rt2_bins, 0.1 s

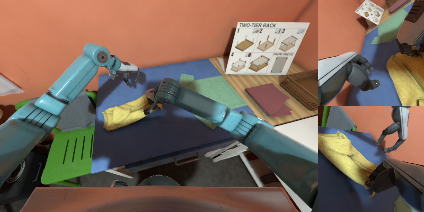R 482 31 843, -3 -1 -100, 87 49 -3, 0, tips 15 43 122, 16 58 125, 3 55 124. L 598 131 893, 0 0 -100, -70 71 0, 30, tips 15 -24 124, 21 -69 125, 4 -69 125. Base. Head 0 55. Camera 154 0 1316, 57 0 -82, 0 -100 0

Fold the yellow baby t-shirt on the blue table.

0 124 126 130 131 123 128 255 128 128 128 128 127 128 128 128 128 128 128 128 128 128 128 176 128 128 128 128 128 128 128 128 128 128 128 128 128 128
